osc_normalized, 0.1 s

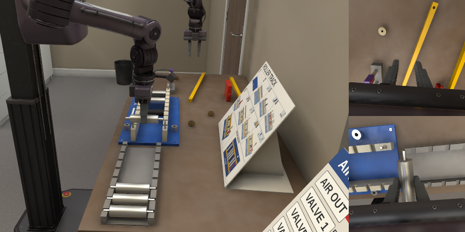R 396 -304 105, 0 0 -100, 0 -100 0, 27. L 584 397 144, 0 0 -100, 100 0 0, 32. Base. Camera 492 -1306 573, 0 91 -42, 100 1 3

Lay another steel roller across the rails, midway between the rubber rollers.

[0.005, 0.154, 0.004, 0.000, 0.000, 0.000, 1.00, 0.000, 0.000, 0.000, 0.000, 0.000, 0.000, 0.42, 0.000, 0.000, 0.000]
